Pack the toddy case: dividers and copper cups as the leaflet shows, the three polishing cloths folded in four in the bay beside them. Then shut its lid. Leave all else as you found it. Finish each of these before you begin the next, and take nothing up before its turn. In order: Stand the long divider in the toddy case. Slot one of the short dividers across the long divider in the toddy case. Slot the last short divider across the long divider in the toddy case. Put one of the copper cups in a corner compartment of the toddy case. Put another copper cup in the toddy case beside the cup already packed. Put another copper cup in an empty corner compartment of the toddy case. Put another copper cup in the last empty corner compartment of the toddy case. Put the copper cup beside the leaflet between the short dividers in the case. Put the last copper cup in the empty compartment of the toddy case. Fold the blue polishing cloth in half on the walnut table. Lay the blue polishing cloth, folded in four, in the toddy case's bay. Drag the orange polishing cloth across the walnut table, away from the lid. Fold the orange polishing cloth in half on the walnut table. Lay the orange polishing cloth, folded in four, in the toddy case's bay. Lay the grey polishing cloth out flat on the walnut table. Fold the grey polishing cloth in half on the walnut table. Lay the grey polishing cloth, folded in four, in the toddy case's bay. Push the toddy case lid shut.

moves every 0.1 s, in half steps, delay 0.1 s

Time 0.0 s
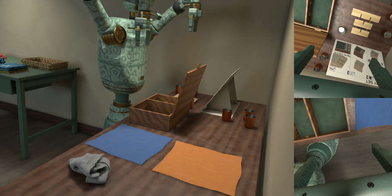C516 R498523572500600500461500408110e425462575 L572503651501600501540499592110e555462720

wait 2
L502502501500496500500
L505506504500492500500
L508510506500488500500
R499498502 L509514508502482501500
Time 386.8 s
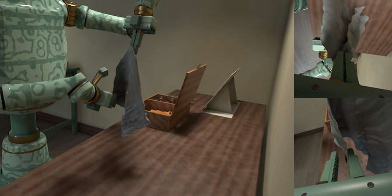C516 R473571474536546581591504458005e388545395 L490524473482592465586498449002e487502556

R499498502
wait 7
R498494490496500502500 L500500500501502498500
R497488479492500504500 L501502498504500498500
R496482465486500507500 L504506498505500497500
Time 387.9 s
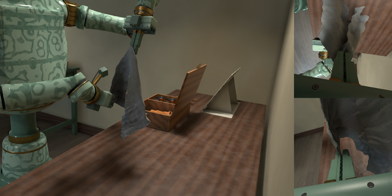C516 R472570473536548580590504458002e389543394 L491524473482592466586498449002e487502556

R493478452482500509500 L504508498505498497500
R491472445478498510500 L504508498508498496500
R491470440477498512500 L504510498508498496500
R491468437475500511500 L504510498510500495500
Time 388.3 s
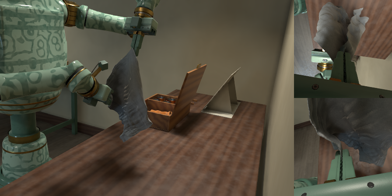C516 R471565463532560574590504458002e390534386 L492525472484594471587499450002e487501554

R492468438475500511500 L506510500510500495500
R494466440475500511500 L506510500510498495500
R494468442474500512500 L506510500508498496500
R496468449474500512500 L506510500508498496500
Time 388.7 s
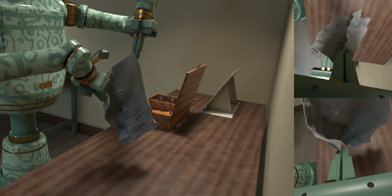C516 R470559450527574562590503457002e392522379 L493528472488597477587499451002e488499551

R499468452475500511500 L506510500510498495500
R502470457475500511500 L507510498510498495500
R504470461475500511500 L504510498508498496500
R506470465475500511500 L504510498508498496500
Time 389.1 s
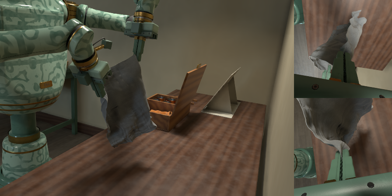C516 R469553440520586547590503456002e396512377 L494530471491598483588500452002e488498549

R506472468475500511500 L506510500510500495500
R507470470474500512500 L506510500510500495500
R506470468474500512500 L506508500507498495500
R507470467475500511500 L506510500507498495500
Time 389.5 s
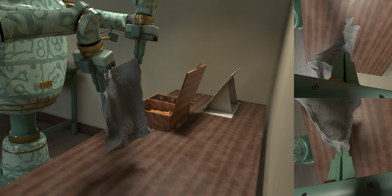C516 R471547433513594531590502456002e402501379 L496532471494599489588500453002e488497546

R506470468475500511500 L506510500510498495500
R506468468475500511500 L504510498510498495500
R506468468475500511500 L504508498508498496500
R506472471478500510500 L504508498508500496500
